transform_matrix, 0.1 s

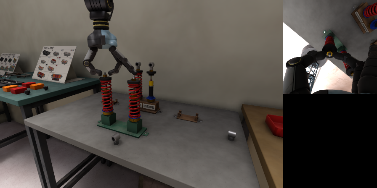R 654 126 237, 0 -1 -100, 62 -79 1, 23, tips 0 -24 158, 30 121 161, 0 22 161, -30 120 161. Camera 141 -244 343, 89 35 -30, 37 -93 0
matrix: 0.785 0.619 0.002 0.654 0.619 -0.785 -0.007 0.126 -0.002 0.007 -1.000 0.237; gripper: 0.023; thumb: 0.000 -0.024 0.158; index: 0.030 0.121 0.161; middle: 0.000 0.022 0.161; ring: -0.030 0.120 0.161

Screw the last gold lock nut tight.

matrix: 0.481 0.877 0.004 0.655 0.877 -0.481 -0.005 0.125 -0.002 0.006 -1.000 0.238; index: 0.030 0.124 0.157; middle: 0.000 0.022 0.160; ring: -0.030 0.124 0.158
